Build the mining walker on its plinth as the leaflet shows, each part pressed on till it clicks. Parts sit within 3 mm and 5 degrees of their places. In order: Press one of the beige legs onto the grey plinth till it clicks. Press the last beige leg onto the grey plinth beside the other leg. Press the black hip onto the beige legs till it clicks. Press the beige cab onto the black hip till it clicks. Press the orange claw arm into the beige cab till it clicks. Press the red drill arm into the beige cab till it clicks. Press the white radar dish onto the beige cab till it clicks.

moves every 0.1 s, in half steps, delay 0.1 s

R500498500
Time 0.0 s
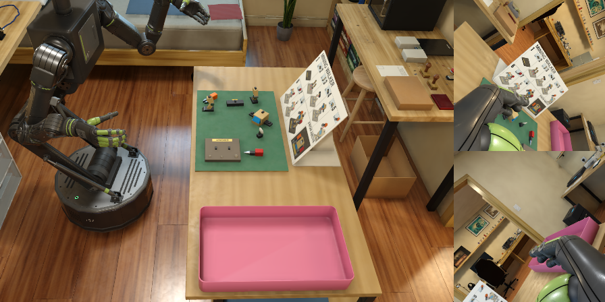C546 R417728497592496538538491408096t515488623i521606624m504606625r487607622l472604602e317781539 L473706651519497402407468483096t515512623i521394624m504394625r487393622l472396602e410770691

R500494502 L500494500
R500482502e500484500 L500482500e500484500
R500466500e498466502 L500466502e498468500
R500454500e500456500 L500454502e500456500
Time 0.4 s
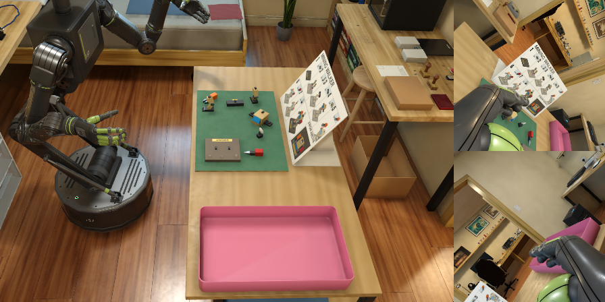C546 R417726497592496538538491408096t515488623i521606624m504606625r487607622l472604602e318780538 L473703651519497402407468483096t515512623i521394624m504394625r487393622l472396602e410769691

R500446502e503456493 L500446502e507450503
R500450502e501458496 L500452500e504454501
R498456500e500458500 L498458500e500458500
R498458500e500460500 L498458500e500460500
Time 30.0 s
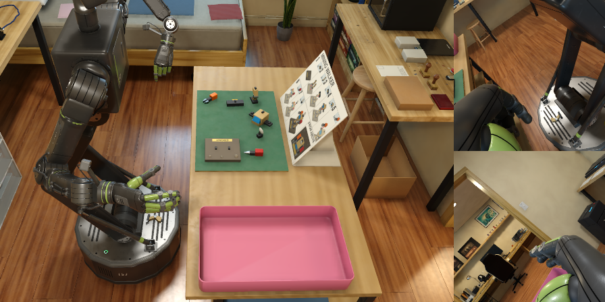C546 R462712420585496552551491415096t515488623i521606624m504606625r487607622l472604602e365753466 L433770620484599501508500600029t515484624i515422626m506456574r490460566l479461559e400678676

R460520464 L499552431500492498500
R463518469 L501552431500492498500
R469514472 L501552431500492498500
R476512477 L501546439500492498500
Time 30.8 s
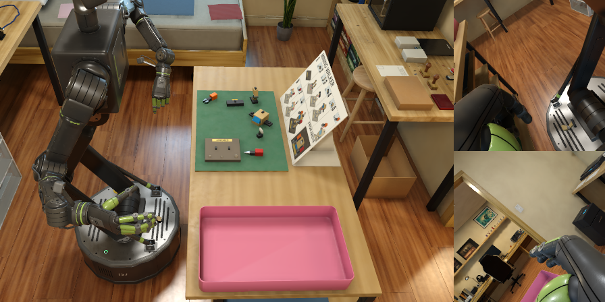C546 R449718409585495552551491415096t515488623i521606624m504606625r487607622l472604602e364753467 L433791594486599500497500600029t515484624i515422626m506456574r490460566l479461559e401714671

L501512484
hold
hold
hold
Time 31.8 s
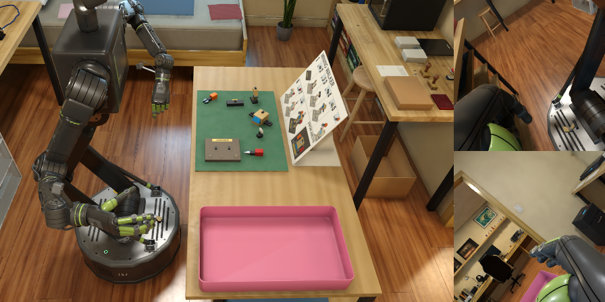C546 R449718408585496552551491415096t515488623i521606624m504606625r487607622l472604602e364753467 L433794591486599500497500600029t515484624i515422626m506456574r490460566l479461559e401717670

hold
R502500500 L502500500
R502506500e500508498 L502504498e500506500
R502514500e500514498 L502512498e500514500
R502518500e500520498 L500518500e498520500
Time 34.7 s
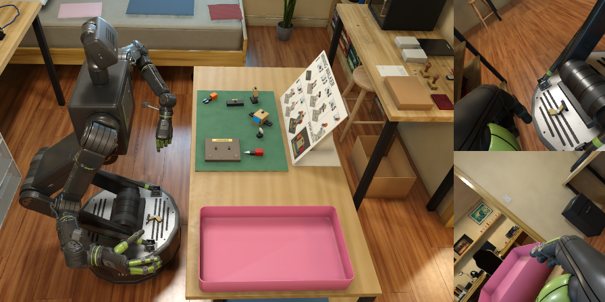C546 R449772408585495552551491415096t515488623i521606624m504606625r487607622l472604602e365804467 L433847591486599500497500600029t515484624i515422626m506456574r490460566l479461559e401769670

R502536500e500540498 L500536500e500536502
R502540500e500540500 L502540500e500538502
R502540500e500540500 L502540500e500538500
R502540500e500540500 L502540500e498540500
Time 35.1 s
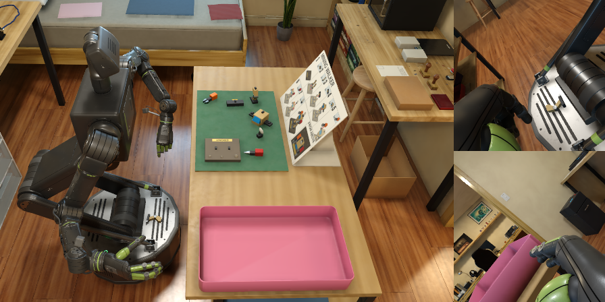C546 R449782408585495552551491415096t515488623i521606624m504606625r487607622l472604602e365815467 L433857591486599500497500600029t515484624i515422626m506456574r490460566l479461559e401780670

R502540500e500540500 L502540500e498540500
R502538500e498540500 L500538500e500538502
R502540500e498540500 L500538500e500538502
R502540500e500540500 L502540500e500540500
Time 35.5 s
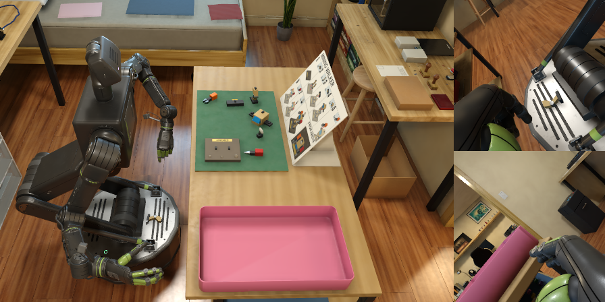C546 R449790409585495552551491415096t515488623i521606624m504606625r487607622l472604602e365822467 L433865591486599500497500600029t515484624i515422626m506456574r490460566l479461559e401786670

R502540500e500540500 L502540500e498540500
R502540500e500540500 L502540498e498540500
R502540500e500540500 L500540498e500538500
R502538500e500540500 L500538500e500536502
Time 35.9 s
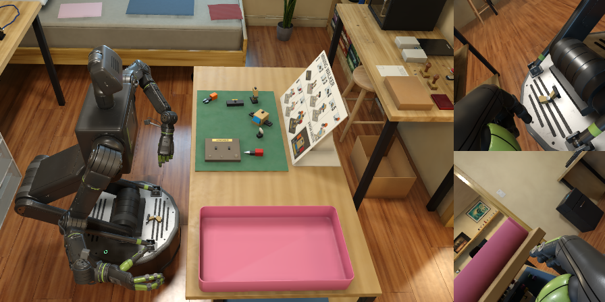C546 R449799409585495552551491415096t515488623i521606624m504606625r487607622l472604602e365831467 L433874591486599500497500600029t515484624i515422626m506456574r490460566l479461559e401796670

R502538500e500540500 L502538500e498538502
R500536500e498538498 L502538500e498538502
R500536500e498538498 L500536500e500536502
R502532500e499538496 L500532500e499532504
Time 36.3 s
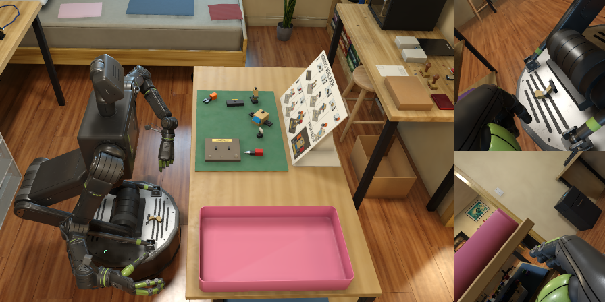C546 R449807409585495552551491415096t515488623i521606624m504606625r487607622l472604602e365840467 L433883591486599500497500600029t515484624i515422626m506456574r490460566l479461559e401804670

R502526500e497536495 L502526500e499530504
R502520500e497526495 L502520500e500522502
R502514498e500514500 L502514500e500512502
Re502506500 Le498504500
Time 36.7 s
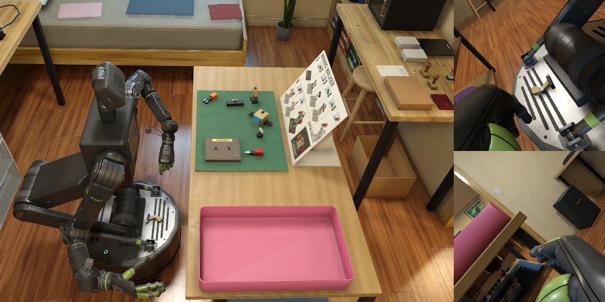C546 R449813409585496552551491415096t515488623i521606624m504606625r487607622l472604602e364847466 L433888591486599500497500600029t515484624i515422626m506456574r490460566l479461559e401811670

hold
hold
L501506482500500502500t500499500i500501500
L503512464499500506500
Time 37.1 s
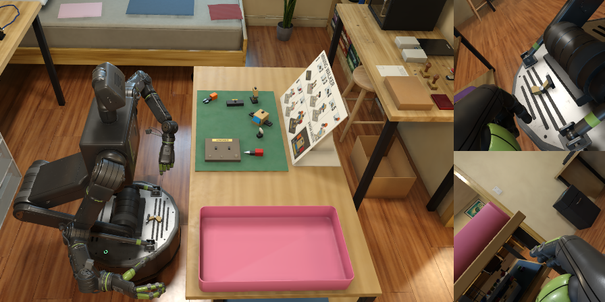C546 R449813408585496552551491415096t515488623i521606624m504606625r487607622l472604602e365848466 L433889591486599500497500600029t515484624i515422626m506456574r490460566l479461559e401812670

L506516446500502510500
L506520434500504512500i500501500
L510526425499504514500
L513532417501506518500
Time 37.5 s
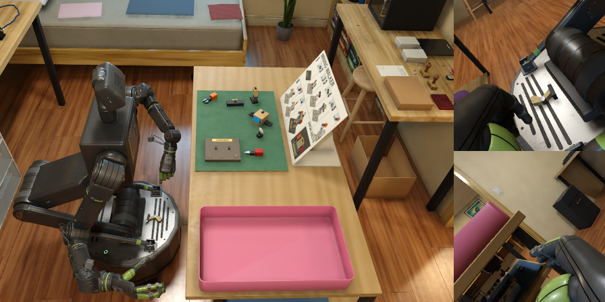C546 R449813408585496552551491415096t515488623i521606624m504606625r487607622l472604602e365848466 L434893578478598500499500600028t515483624i515424626m506456574r490460566l479461559e404825663

L514536415500506520500
L515540417500506520500
L517544420501506518500
L520546422501504518500
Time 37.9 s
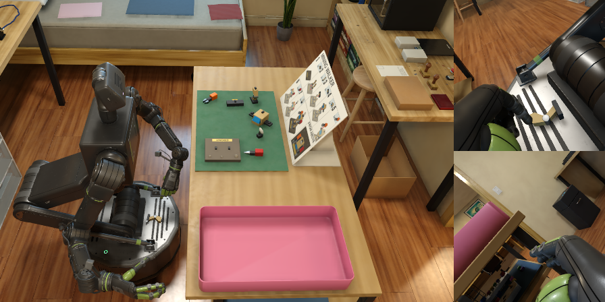C546 R449813408585496552551491415096t515488623i521606624m504606625r487607622l472604602e365848466 L436901559463593501504500600028t515483624i515424626m506456574r490460566l479461559e414842645

L519544432499504516500
L516540444500504512500
L513534454501502508500
L510526465501502506500
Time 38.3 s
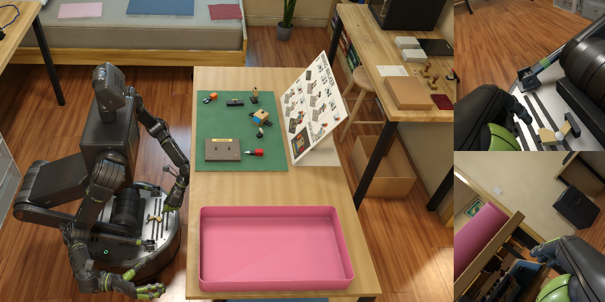C546 R449813408585496552551491415096t515488623i521606624m504606625r487607622l472604602e365848466 L439910545453588503507500600028t515483624i515424626m506456574r490460566l479461559e423851627

L507518475
L505512485500500502500
L503506492
hold
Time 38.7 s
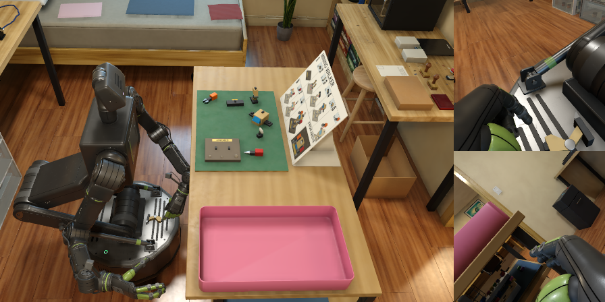C546 R449813408585495552551491415096t515488623i521606624m504606625r487607622l472604602e365848466 L440914540450586504508500600028t515483624i515424626m506456574r490460566l479461559e426853619

hold
hold
L492510501
L482520501
L471530501
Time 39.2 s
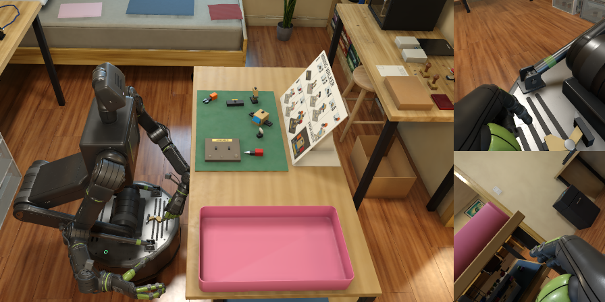C546 R449813408585495552551491415096t515488623i521606624m504606625r487607622l472604602e365848466 L439916540450586504508500600028t515483624i515424626m506456574r490460566l479461559e426853619

L469536500500498500500
L477536502
L487530502t500495500i500505500
L496520499t500492499i500508499m500500499r500500499
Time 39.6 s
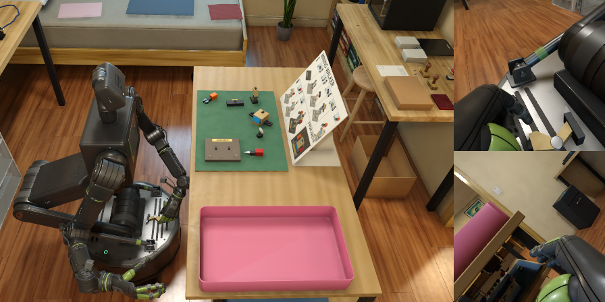C546 R449813408585495552551491415096t515488623i521606624m504606625r487607622l472604602e365848466 L434923540450586504507500600027t515483624i515424626m506456574r490460566l479461559e422855618

L500510500t500496500i500503500m499500500
L502504502t501490498i501510498m500500499r500500499l500500499
Lt500501500i500499500m500500501r501500500l500500501
L500500500l500500501
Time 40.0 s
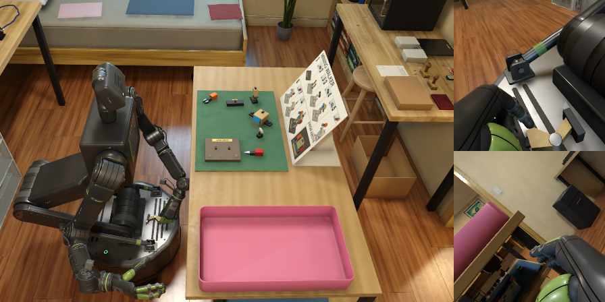C546 R449813408585495552551491415096t515488623i521606624m504606625r487607622l472604602e365848466 L434926540450587504507500600014t516474623i516433624m506457574r490460566l479461559e421855616

Lt500499500i500502500
Lt501484496i502516496m500500497r499500498l500499498
Lt500497501i500502501m500500499r499500500l500500499
Lt500500501i500499501
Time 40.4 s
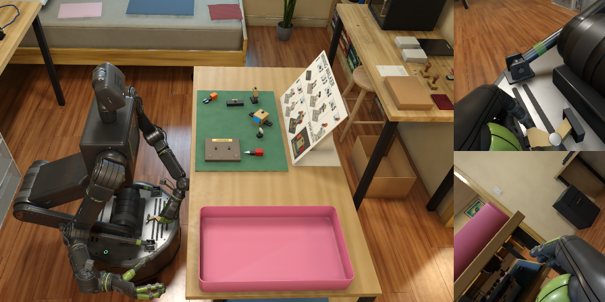C546 R449813408585495552551491415096t515488623i521606624m504606625r487607622l472604602e365848466 L433926540450587504507500600011t515472623i516435624m506457573r490460565l479461559e421855616

Lt501489497i501512496m500500499r500500499l500500499
Lt502476491i503524490m500500497r500500497l501500497
Lt503471488i504527488m500500497
Lt503470489i505527489m500500497r500500497l501499497
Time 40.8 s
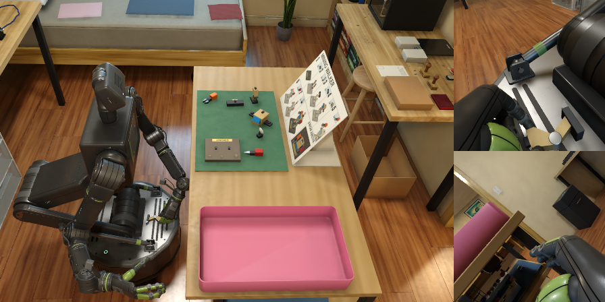C546 R449813408585495552551491415096t515488623i521606624m504606625r487607622l472604602e365848466 L433926540450587504507500600009t516471623i516436624m506457571r490460563l479461556e421855616

Lm500500497r500500497
Lm500500497l500500498
Lm500500497r500499497l500500498
L502498500
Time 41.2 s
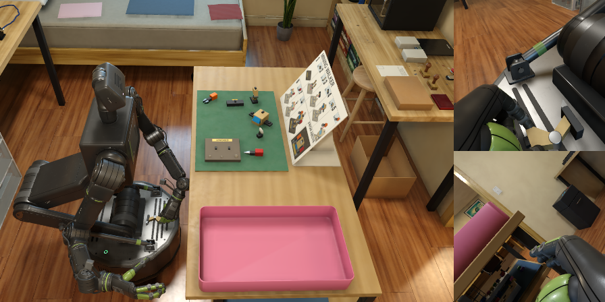C546 R449813408585495552551491415096t515488623i521606624m504606625r487607622l472604602e365848466 L433926540450587504507500600009t516470624i515436624m506456567r490460559l479460554e421855616

L502488500i505528488m500500497r500499497l500499498
L504476501
L506464503
L508452503m500499499r500499499l500499499
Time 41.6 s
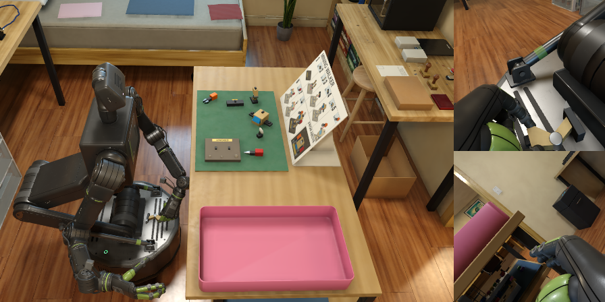C546 R449813408585495552551491415096t515488623i521606624m504606625r487607622l472604602e365848466 L434921540450587503507500600009t515470624i518436625m506456564r490459557l478459552e421854619

L507438507498498498500
L507426516499498496500
L507424530499498494500
L505426540499498492500
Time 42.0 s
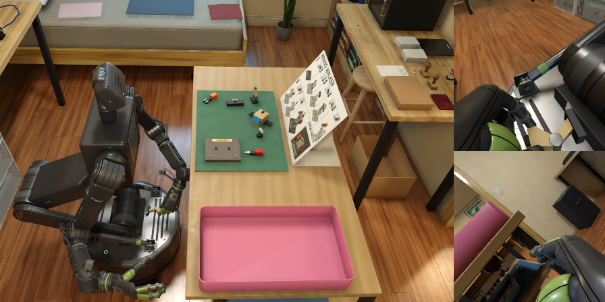C546 R449813408585495552551491415096t515488623i521606624m504606625r487607622l472604602e365848466 L435908542453588502506500600009t515470624i518436625m506456563r490458556l478458551e422852624

L501432549499498492500
L500440557500498490500
L498448565498498487500
L497452569498496487500
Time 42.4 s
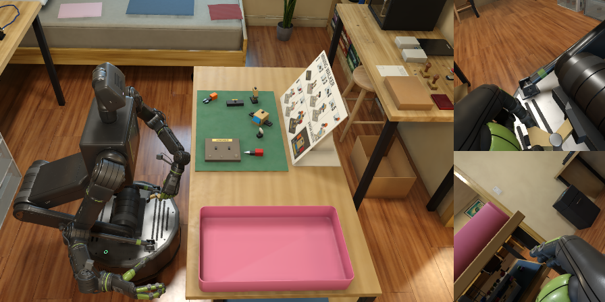C546 R449813408585495552551491415096t515488623i521606624m504606625r487607622l472604602e365848466 L436894554461592501504500600009t515470624i518436625m506455563r490458556l478458551e419846638

L497456571500496488500
L495458570500498488500t505472488m500499499r499499499
L495458570498498487500
L494460574500496488500
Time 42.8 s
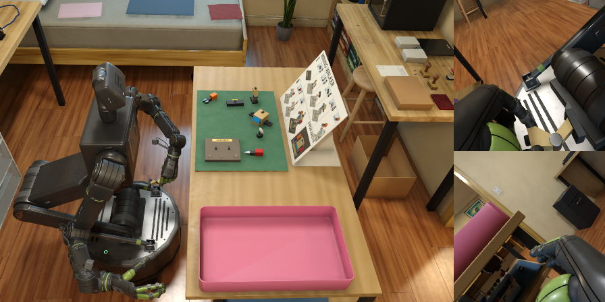C546 R449813408585495552551491415096t515488623i521606624m504606625r487607622l472604602e365848466 L435883571472596500501501600010t515470624i518436625m506455563r490457556l478458551e411831658

L492462574500496488500
L491462572500496488500
L490464573500498488500
L492466574500498490500
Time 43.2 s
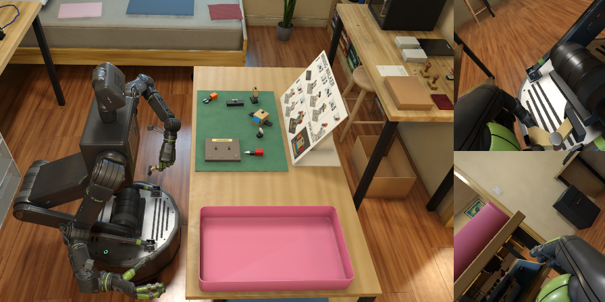C546 R449813408585495552551491415096t515488623i521606624m504606625r487607622l472604602e365848466 L434875585481598499499501600010t516470623i518436625m506455562r489457556l478458551e405816668

L492470568499498492500
L493474558501498494500
L496480546501498494500
L495484536501498496500
